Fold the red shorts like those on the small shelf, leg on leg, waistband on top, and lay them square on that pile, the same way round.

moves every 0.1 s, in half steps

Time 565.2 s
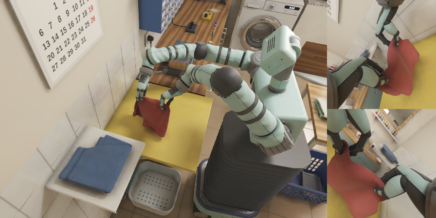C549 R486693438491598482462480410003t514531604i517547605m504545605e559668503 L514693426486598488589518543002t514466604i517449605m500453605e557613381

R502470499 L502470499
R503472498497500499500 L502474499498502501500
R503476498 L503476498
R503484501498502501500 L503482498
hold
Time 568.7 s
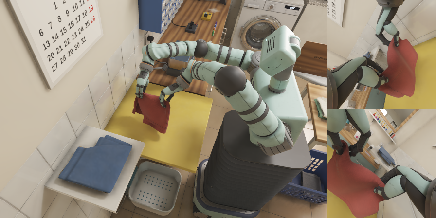C549 R486688438491598480461478410003t514531604i517547605m504545605e559665503 L514688426486598487589519542002t515466604i518449605m500453605e559611379

hold
hold
hold
hold
R504490499500504500500 L502490496498504501500
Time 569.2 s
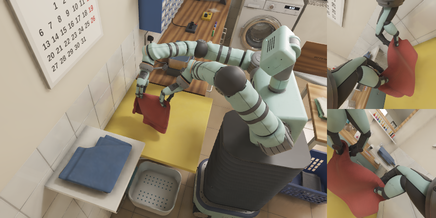C549 R486688438491598480461478411003t514531604i517547605m504545605e559665503 L514688426485598487589519541002t515466604i518449605m500453605e559611379

R506484498500506500500 L503484493498506501500
R507480500499508503500 L503480491498508501500
R507478500498510501500 L502480489498510501500e493502476
R509476499498512501500 L502478489497512502500
R509474499497512502500 L501476487497512502500
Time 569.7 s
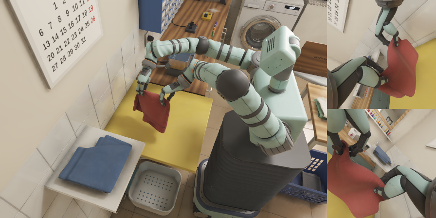C549 R487683438488597480453476415003t514531604i517547605m504545605e561662506 L514683423483598486592521532002t515466604i518449605m500453605e560609374

R509474499498512501500 L501474487498512501500
R510474500498514501500 L502474489497514502500
R512470499497516502500 L503474486497516502500
R512470499497516502500 L503472486497516502500
R513470498498514501500 L502470484497516502500
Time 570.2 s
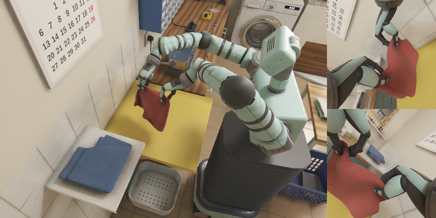C549 R489676438484596479442474423003t514531604i517547605m504545605e563657511 L514676420479597486596523518002t515465604i518449605m500453605e561608365

R514468500498516501500e513470513 L502470484497516502500
R514470500497518502500 L502470484497516502500
R516468499498518504500 L502470484498518504500
R519468499498520504500 L502470482498520504500t503465477m504513493
R521468498496522505500 L502468482496522505500
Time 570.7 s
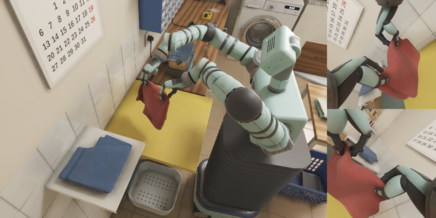C549 R493669438478596480431471433003t514531604i517547605m504545605e567648515 L513669416475596488597526502001t516465604i518449605m500454605e562608352

R522466497497524507500 L502468482497522507500
R524466496497524507500 L503468479497522507500
R527468496499524506500 L503468479497522507500
R528468495498526504500m500485492 L501468480497522507500
R528468495496526505500 L502468482499522506500
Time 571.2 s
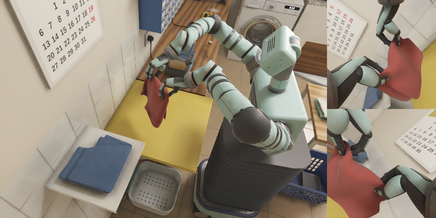C549 R499660437468593485419464454003t513531604i517546605m504546606e572638516 L513660410466594492592532479001t517465603i518449605m500454605e564611338

R527468496497524507500 L502470482499524506500
R528470495497524507500 L500470483497524507500
R527472494496524505500t506537477 L500472486497522507500
R525474495498524504500 L499474488499520506500
R524474496501524504500 L499474491499520506500
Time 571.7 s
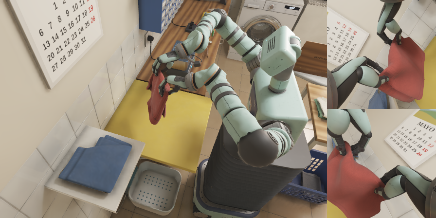C549 R505653436460591491413459474003t512531604i517546605m503546606e576629514 L512653407460592499584536459001t517464603i518449605m500454605e567617326

R521474495502522506500 L499474491500520507500
R520476494502522506500 L499476491502520506500
R520476494501520504500m501484491 L497478492502520506500
R520478494501520504500 L497478492501520504500
R518480495501520504500 L497480495501518504500
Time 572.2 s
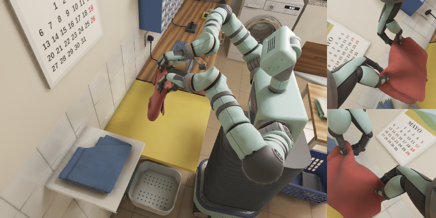C549 R510648435455589499411455490003t512531604i517546605m503546606e578621508 L511648405456590506574540446000t518464603i518449605m500454605e569622318

R517480496501518504500 L497480495503518505500
R517482496501518504500 L497482495502516503500
R517482496501518504500 L496482498501516504500
R517484496501516504500 L496484498501514504500
R515484497501516504500 L496486498501514504500
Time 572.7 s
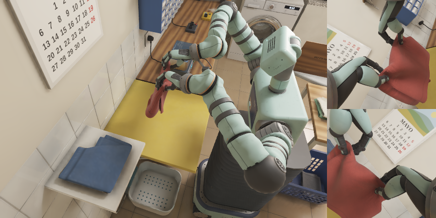C549 R514643434451587509413451506003t511531603i517546605m503546606e581614500 L509643403454587515562544435000t518464603i518448605m500454605e571625314

R512486497502514503500 L497486499501514504500
R512486497502512503500 L497486499501512504500
R511488498501512504500 L497488499502510503500
R511490498499510503500i498474485 L498490501502508503500
hold
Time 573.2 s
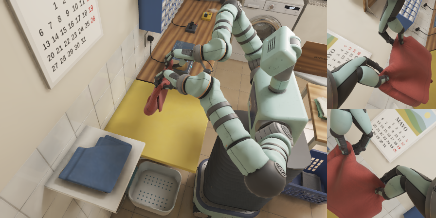C549 R516641432450586514416448515003t511531604i518546605m503547606e583610494 L507641403453586521554547430000t518464603i518448605m500454605e571628312

hold
Rt507538477
hold
L503496501
hold
